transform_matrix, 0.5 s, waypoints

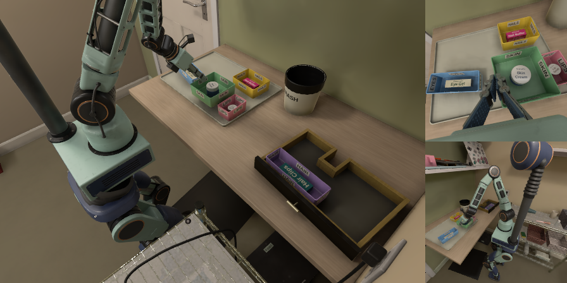R 470 117 92, 58 -6 -81, -2 -100 6, 2. Base. Camera -81 -650 712, 41 54 -73, 75 -65 -7
matrix: 0.814 -0.023 0.581 0.470 0.015 -0.998 -0.061 0.117 0.581 0.058 -0.812 0.092; gripper: 0.002
base: 0.000 0.000 0.000

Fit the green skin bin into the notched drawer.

matrix: 0.804 -0.174 0.569 0.470 -0.105 -0.983 -0.152 0.050 0.586 0.062 -0.808 0.154; gripper: 0.000
base: -0.001 0.001 0.001
